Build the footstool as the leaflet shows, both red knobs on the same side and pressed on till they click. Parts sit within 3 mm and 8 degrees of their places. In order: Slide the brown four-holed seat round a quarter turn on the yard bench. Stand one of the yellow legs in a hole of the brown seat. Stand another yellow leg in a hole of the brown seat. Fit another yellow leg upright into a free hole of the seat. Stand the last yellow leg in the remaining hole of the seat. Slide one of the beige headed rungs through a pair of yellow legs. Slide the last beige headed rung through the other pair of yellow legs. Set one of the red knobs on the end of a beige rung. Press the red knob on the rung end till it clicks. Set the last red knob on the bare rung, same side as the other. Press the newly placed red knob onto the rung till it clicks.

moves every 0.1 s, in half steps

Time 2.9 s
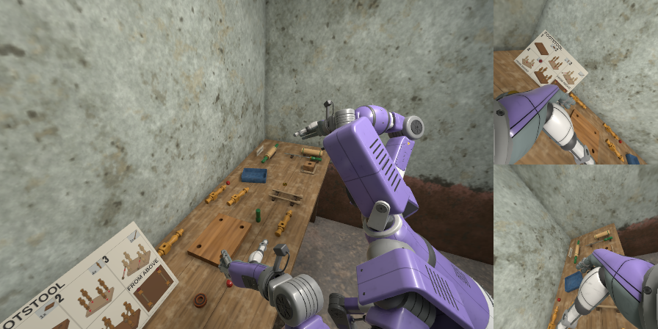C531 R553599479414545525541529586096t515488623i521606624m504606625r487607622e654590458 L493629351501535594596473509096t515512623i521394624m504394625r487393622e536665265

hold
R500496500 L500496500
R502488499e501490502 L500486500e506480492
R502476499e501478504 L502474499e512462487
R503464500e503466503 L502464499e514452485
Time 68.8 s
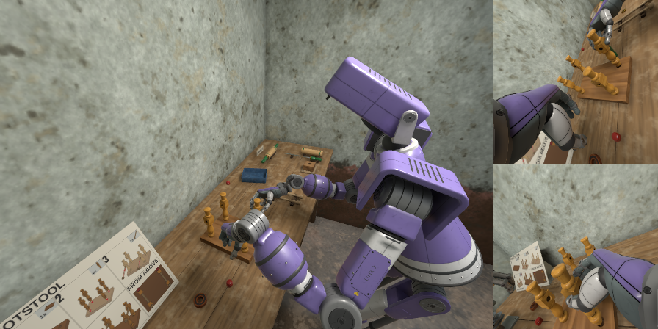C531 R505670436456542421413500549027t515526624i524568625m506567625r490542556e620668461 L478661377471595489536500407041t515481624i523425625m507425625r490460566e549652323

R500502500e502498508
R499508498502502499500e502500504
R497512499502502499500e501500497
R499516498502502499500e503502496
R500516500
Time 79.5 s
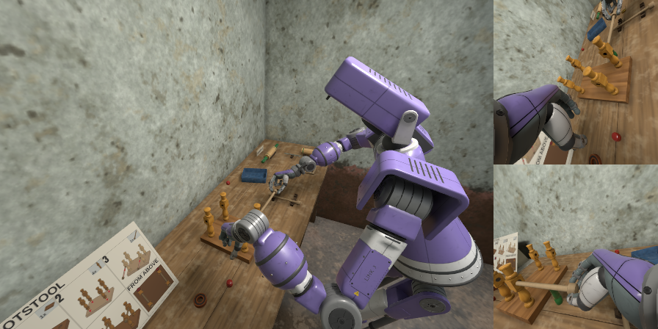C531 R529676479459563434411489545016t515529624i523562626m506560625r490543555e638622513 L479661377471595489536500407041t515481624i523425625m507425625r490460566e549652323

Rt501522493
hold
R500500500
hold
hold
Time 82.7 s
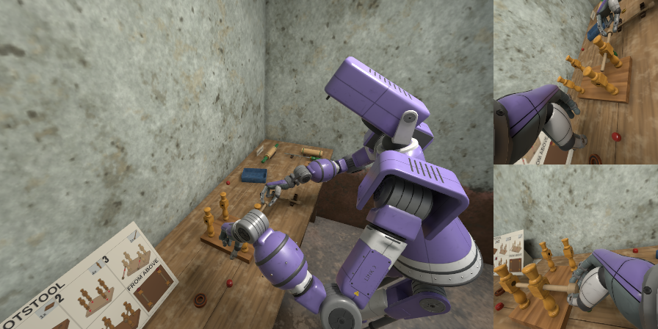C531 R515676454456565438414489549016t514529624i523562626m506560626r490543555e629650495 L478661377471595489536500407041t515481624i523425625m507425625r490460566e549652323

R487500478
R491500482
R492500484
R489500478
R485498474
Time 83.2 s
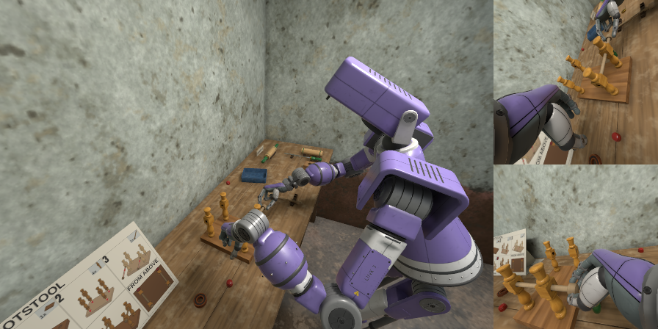C531 R513676449456565438414489549016t514529624i523562626m506560626r490543555e626653491 L479661377471595489536500407041t515481624i523425625m507425625r490460566e549652323

R483500470
R483500470
R487498473e482508486
R490498480
hold
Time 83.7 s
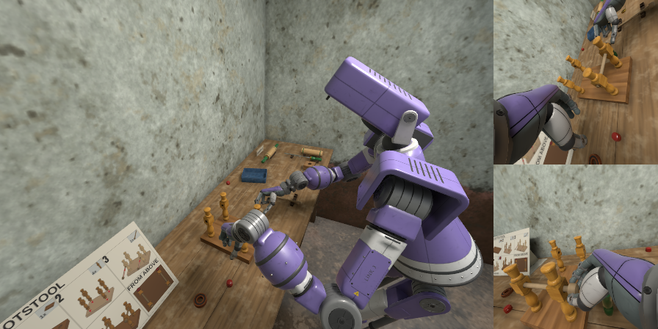C531 R509676443456565438414489549016t514529624i523562626m506560626r490543555e621656487 L478661377471595489536500407041t515481624i523425625m507425625r490460566e549652323

hold
R499500498
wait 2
R499500498
R498500496
R499500494498502501500
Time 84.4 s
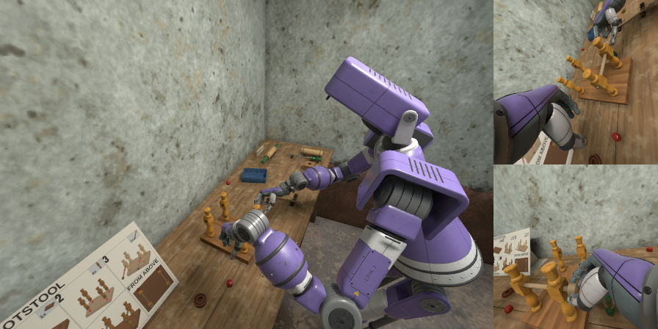C531 R508676442456565438414489549016t514529624i523562626m506560626r490543555e621656486 L479661377471595489536500407041t515481624i523425625m507425625r490460566e549652323

R499500494
hold
hold
hold
R499500498t502511497i499494498m500495498 L495494512502502499500
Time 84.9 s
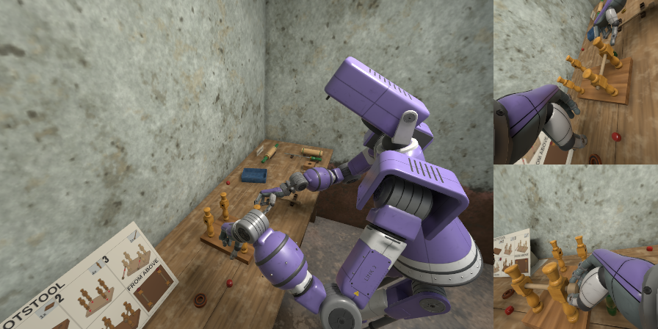C531 R508676441455564438414489550016t514529624i523562626m506560626r490543555e621657485 L478661377471595489535500406041t515481624i523425625m507425625r490460566e549652323

Rt499500500i500499500m500499500 L489488523504504498500t500501500i500498500m500499500
Rt500499500i500501500m500501500 L477476545505506497500
Rt500499500i500502500m500502500 L470470566505508497500t500501500i500499500
Rt500499500i500503500m500502500 L461464584507510496500
Rt500498500i500503500m500503500 L455464598508512498500
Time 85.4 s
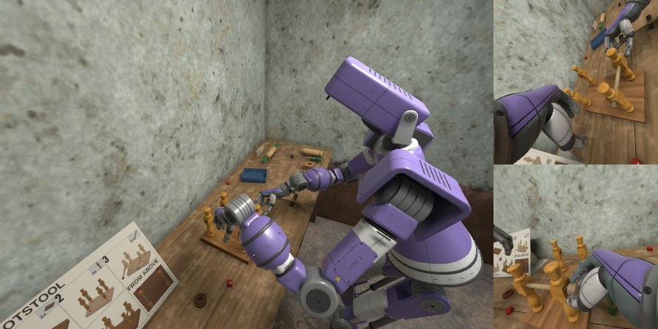C531 R508676441455564438414489550022t514526624i523565626m506562626r490543555e621657485 L471654393473596496529504404043t515482624i524424625m507424625r490460566e539649333

R502498504t500493500i500508500m500511499r500499504 L450470607504512500500
R504496507t501491500i500510500m500512499r500499505 L448480608501512502500
R511492517t501495500r500499505 L446494607498510505500
R517490525r500499506 L445506605495508509500
R522486531r500499505 L448516593493506512500
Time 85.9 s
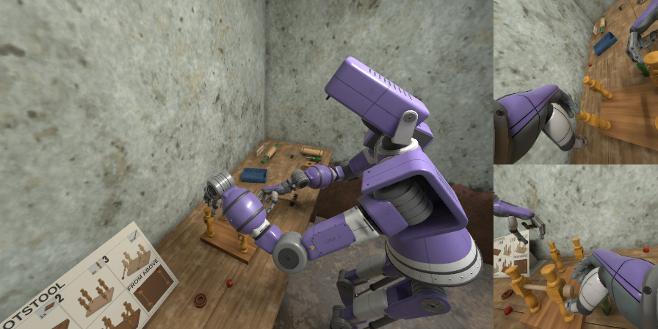C531 R511675445455564438414489550041t515519624i523575626m506575625r490541563e623656487 L457651421470595497520503402043t515482624i524424625m507424625r490460566e526638356

R522486536r500499504 L453520577491504513500
R519488529 L463520556493500512500
R512492519 L477516534495500509500
R506496508 L489510514
L497504504501500502500
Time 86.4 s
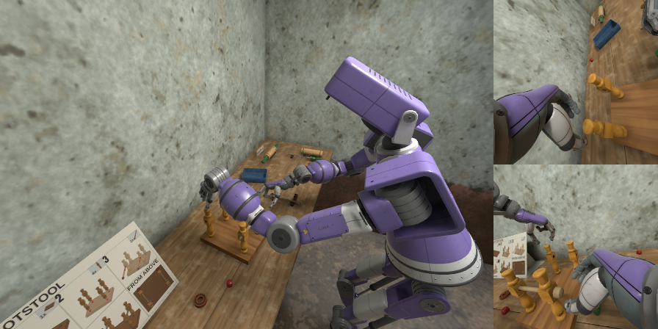C531 R514672450455564438414489550041t515519624i523575626m506575625r490540566e628652493 L450655431464593493518499402043t515482624i524424625m507424625r490460566e523633367

hold
hold
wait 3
L499498498
hold
hold
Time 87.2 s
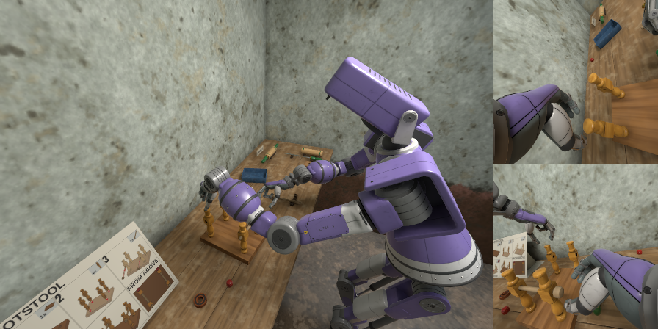C531 R514672450455564438414489550041t515519624i523575626m506575625r490540566e628652493 L450655431463593493519500402043t515482624i524424625m507424625r490460566e523633367

hold
L501506502
L501514502
L502526499
L502532499
L500532500
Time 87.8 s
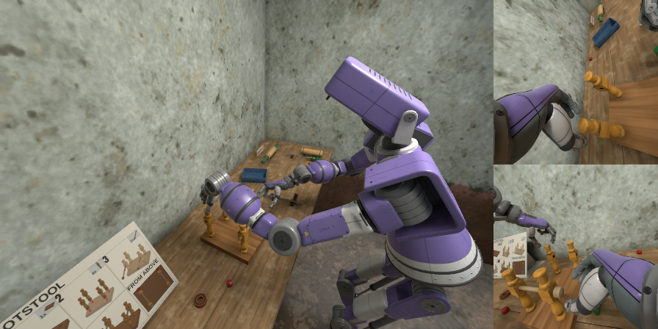C531 R514672450455564438414489550041t515519624i523575626m506575625r490540566e628652493 L450659431463593493519500402043t515482624i524424625m507424625r490460566e524635366

L500530500
L500522500
L500514500
L500506500
hold
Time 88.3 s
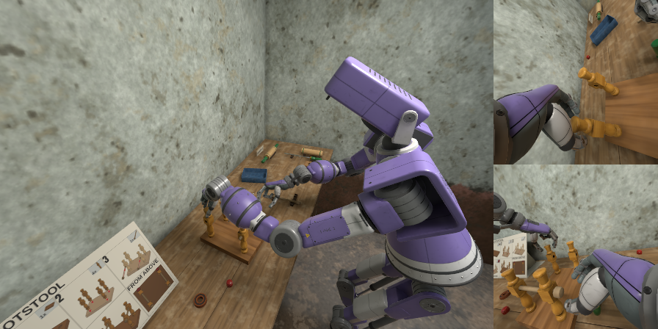C531 R514672450455564438414489550041t515519624i523575626m506575625r490540566e628652493 L450664431463593493519500402043t515482624i524424625m507424625r490460566e526637366

hold
Lt500495500i500505500m500505500
hold
Lt500495500i500505500m500505500
Lt500496500i500505500m500505500
Lt500497500i500505500m500505500
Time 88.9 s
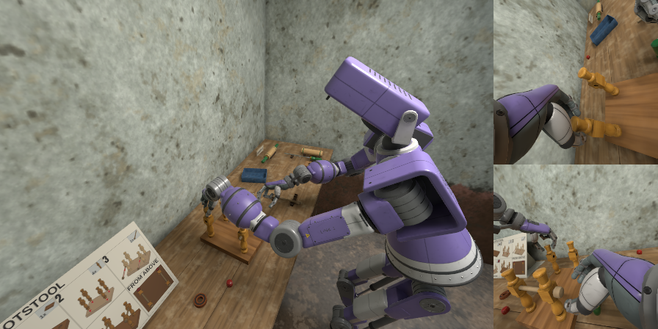C531 R514672450455564438414489550041t515519624i523575626m506575625r490540566e628652493 L450664431463593493519500402031t515476624i524430625m507431625r490460566e526637366

Lt500496500i500505500m500505500
Lt500496500i500505500m500505500
Lt500496500i500505500m500505500
Lt499501500i500505500m500501500
Li500505500
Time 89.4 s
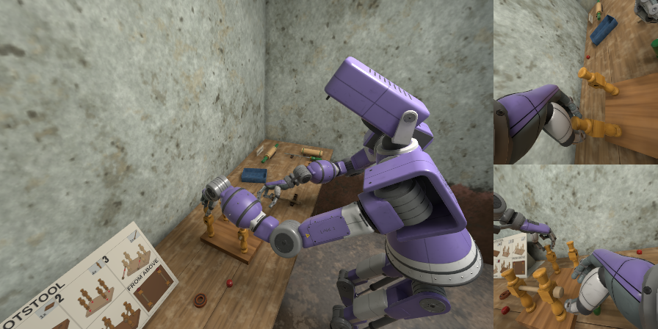C531 R514672450455564438414489550041t515519624i523575626m506575625r490540566e628652493 L450664431463593493519500402022t515474625i524438626m507436626r490460566e526637366

Lt500495499i500501499m500503499
Lt501488497i499502499m499506498r500500498
Lt501487497i499502499r500500497
L500500500i499504499r500500497
Li499506498m500505498r500500497
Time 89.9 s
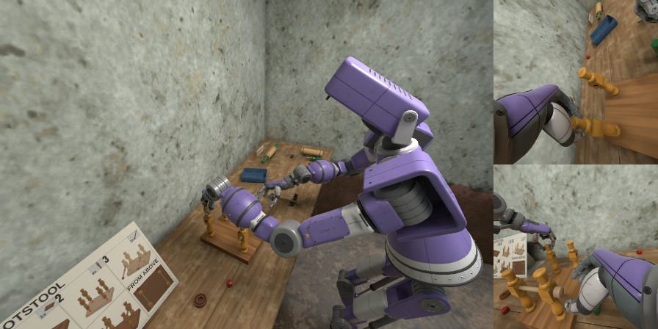C531 R514672450455564438414489550041t515519624i523575626m506575625r490540566e628652493 L450664431463593493519500402018t516470624i523438625m506437625r490460563e526637366

Lr500500497
Lm500506498r500500497
hold
Lm500505498r500499497
hold
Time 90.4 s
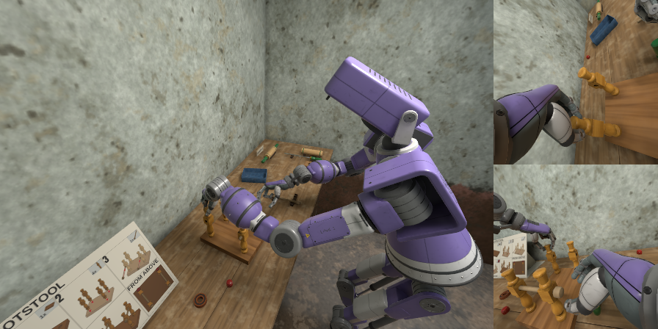C531 R514672450455564438414489550041t515519624i523575626m506575625r490540566e628652493 L450664431463593493519500402018t516471624i523438625m506438625r490459558e526637366

Lt500490498r500499498
Lr500499498
hold
Lt501489497r499499499
Lm500506497
Li499506498
Lt501489497
L500500500500498500500t501488497
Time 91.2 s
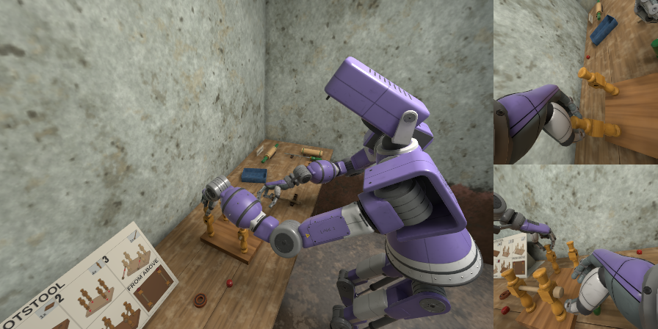C531 R514672450455564438414489550041t515519624i523575626m506575625r490540566e628652493 L450664431463593493519500402017t515470624i523439625m506438625r489457556e526637366

L500500500500492500500
L498500501500488500500i499507498
L499500503500488500500
L501500502500492500500
hold
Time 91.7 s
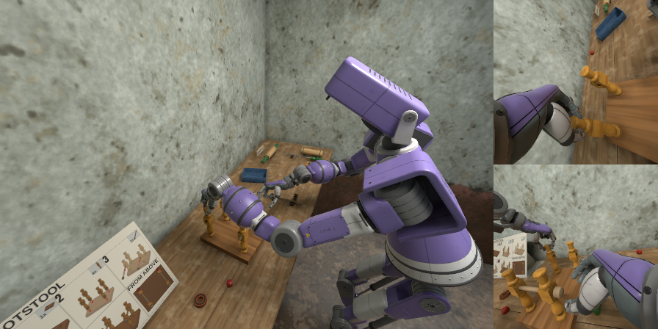C531 R514672450455564438414489550041t515519624i523575626m506575625r490540566e628652493 L450664431464593490527500404017t515470624i523439625m506438625r489457556e526637367

hold
hold
R510504506499504498500 Lt500494499i500503499m500503499
R524508513499512494500i500499500 Lt501500500i500501500m500501500
R545516524498522487500 Lt500501500i500499500m500499500
R565522533496534482500e564514480 Lt500501500i500498500m500498500
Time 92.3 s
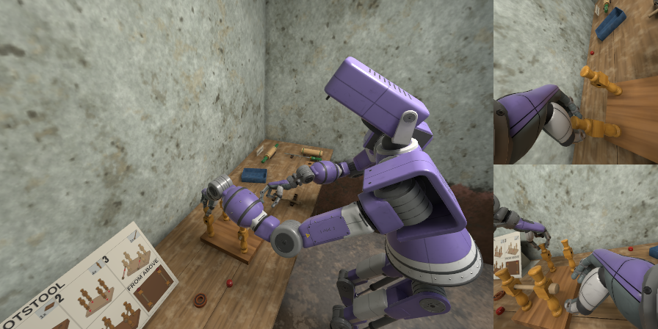C531 R519674453453566441418493557041t515519624i523574626m506575625r490540566e633653491 L450665431464593490527500404020t516472624i524438625m506437626r489457556e526637367

R580530541495544480500e578518468 Lt500501500i500497500m500498500
R587532544496552482500e581522456 Lt500502500i500497500m500497500
R591536544496558482500e581526442 Lt500508500i500491500m500490499r500501504
R586532542497560486500e571524432 L500498500t500510500i500489500m500488500r501502506
R581530538499562489500e563524420 L499496498t500507500m500492500r501502507
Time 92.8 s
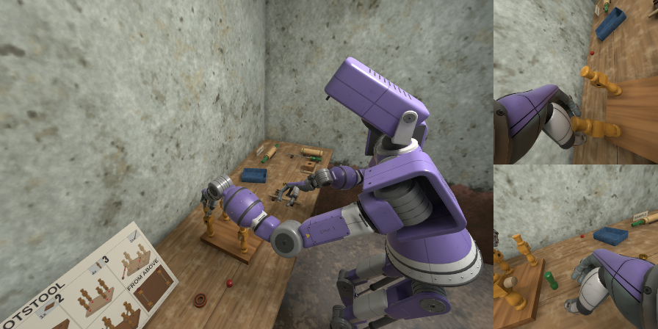C531 R540682465441572462452507588041t515519624i523574626m506575625r490540566e653659479 L450664431464593490527500404037t516480624i524428625m506427625r490459560e526637367

R579528537501564493500e554522411 L499492498r500501505
R578530535502564495500e547522405 L500482500r500500504
R571530532503564496500e535518404 L500470500r500500502
R569528531506564499500e524514404 L501458493500498500500
R565526528509562500500e515512408 L502446481501496502500t500498500r500500501
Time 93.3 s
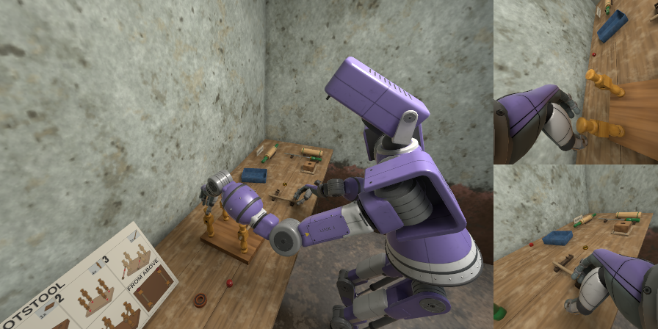C531 R560689475433574500508507599041t515519624i523574626m506575625r490540566e665663456 L450658431464593490527500404044t515483624i524424625m506424625r490460565e525635367

R557524525510554502500e506510421 L509446460501492502500i500501500m500501500e499506476
R548522521510546502500e498506436 L514452437502490504500
R534514514508534503500e494504456 L522470418502488504500
R520510508505522502500 L528492404502488504500
R508506503 L535518400501490502500
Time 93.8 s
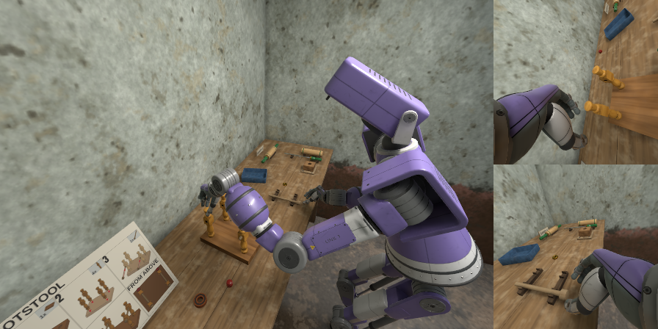C531 R571694481437572529542500591041t515519624i523574626m506575625r490540566e665664441 L455649413462592488536503407041t516481624i524425625m506425625r490460566e527640354

R503502501502504499500 L543538405502494499500
R500500500 L545560415501496497500
L547574419
L546584430500500496500
L547594437500502491500e572534442
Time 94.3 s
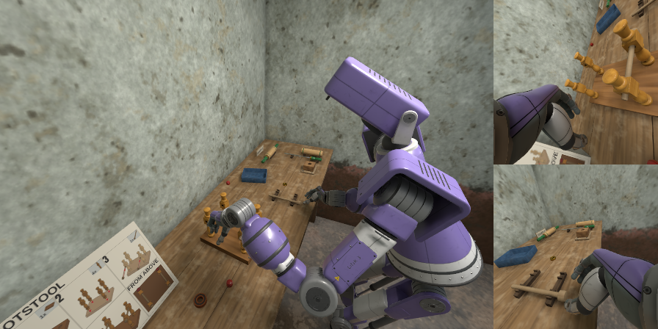C531 R572694482438572531544499590041t515519624i523574626m506575625r490540566e665665441 L466664391463592488539504408041t516481624i524425625m506425625r490460566e542652333

L545600442500502491500e571530454
L543600447500502491500
L539594456500502491500
L531578464498502492500
L522556476
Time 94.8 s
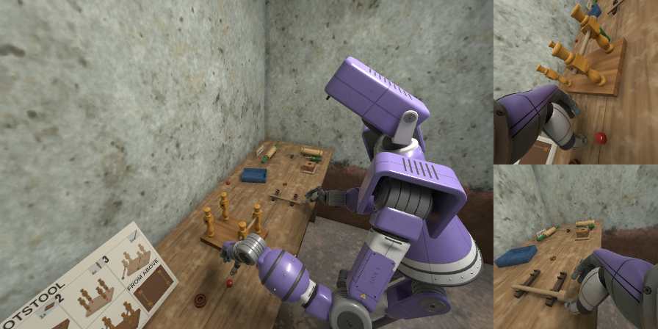C531 R572694482438572531544500590041t515519624i523574626m506575625r490540566e665665441 L477688379470595489537501407041t516481624i524425625m506425625r490460566e558657322

R500500500 L514536484500500496500
L508516494
hold
L500500500
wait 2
R495508503
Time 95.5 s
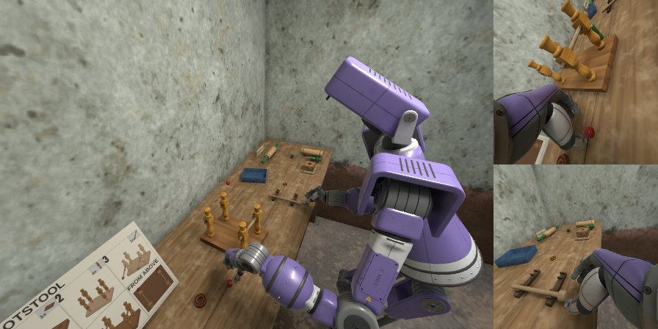C531 R572694482438572531544499590041t515519624i523574626m506575625r490540566e665665441 L479693377472595489537500407041t516481624i524425625m506425625r490460566e561658321

R487516506
R479526512
R474532515
R471532514
R477526512t500503500i500496500m500497500e477508512
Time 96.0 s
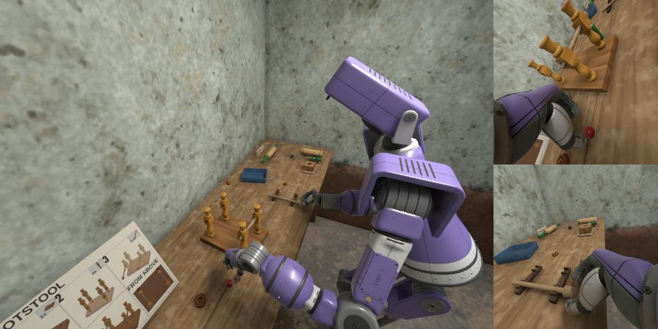C531 R566701484438572531544500590041t515519624i523574626m506575625r490540566e660667442 L479693377472595489537500407041t516481624i524425625m506425625r490460566e561658321

R486516507t500505500i500494500m500495500e485504519
R493510504i500494500m500495500e492502520
R496504502t500504500i500494500m500495500e497502513
Rt500504500i500494500m500495500
Rt500504500i500493499m500495500
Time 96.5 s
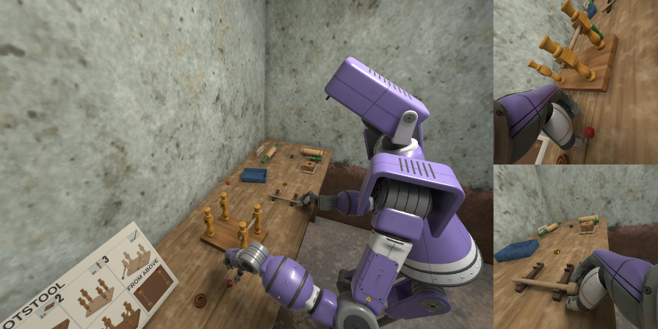C531 R564703486438572531544499590026t515525624i523565626m506567625r490540566e657668445 L479693377472595489537500407041t516481624i524425625m506425625r490460566e561658321

Rt500504500i500493499m500495500
Rt500501500i500496500m500495500
Rt500499500i500499500m500495500
Rm500495500
Ri500500499m500495500
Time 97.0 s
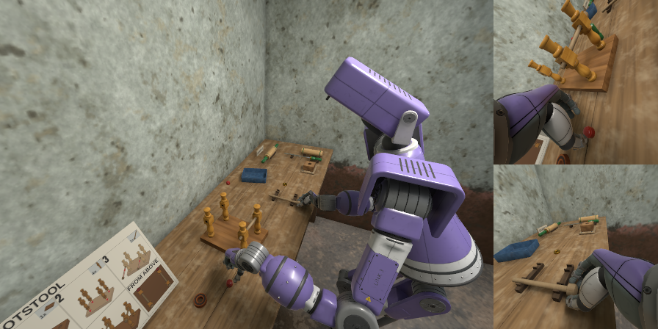C531 R564703486438572531544499590021t515525625i524562626m506560626r490540566e657668445 L479693377472595489537500407041t516481624i524425625m506425625r490460566e561658321

Rt500507499i499495499m500498499
Rt501516496i499491497m500495496r500500498
Rt502523493i498488496m500491494r500500497
R499496498t502523493i498487496m500490495r500500497
R499488498r500500497
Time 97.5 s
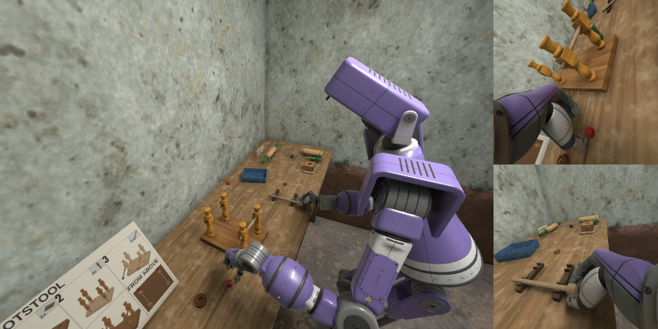C531 R564703486438572531544499590017t515528624i524560625m507559625r490540563e657668445 L479693377472595489537500407041t516481624i524425625m506425625r490460566e561658321

R500472500r500500497
R500456500r500500497
R495440503499498498500r500500497
R487430504497492495500e484504517
R470432511495484489500t503522493r500501498e467506536
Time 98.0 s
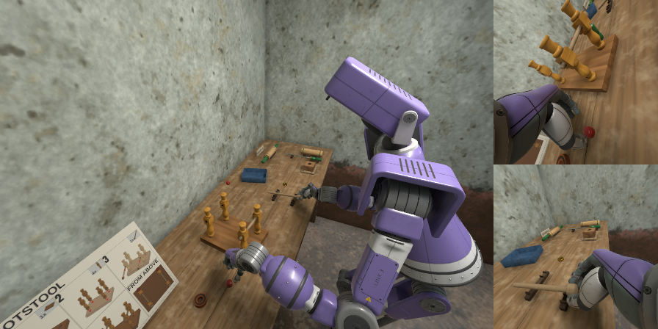C531 R563690486438573529542500591017t514528624i524560626m507559625r490540559e656668446 L479693377472595489537500407041t516481624i524425625m506425625r490460566e561658321

R455444518491476482500e448508548
R436456525488466477500e427506560
R422464527487458473500t504523492r500501499e413500572
R418468529487454473500e407492579
R417470530487452473500e405482578
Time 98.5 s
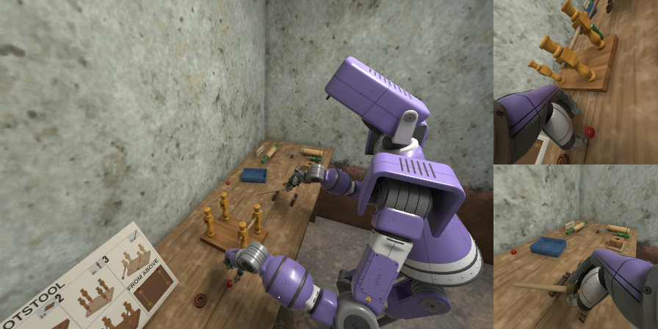C531 R546680491450587503512504599016t515528624i524560626m507559625r490542557e637668462 L479693377472595489537500407041t516481624i524425625m506425625r490460566e561658321

R413472532483448475500t503522493i497487495r499501499e404470576 L500500500
R409472532482444478500
R407474533480442483500
R408478530480442487500
R410482529480442496500
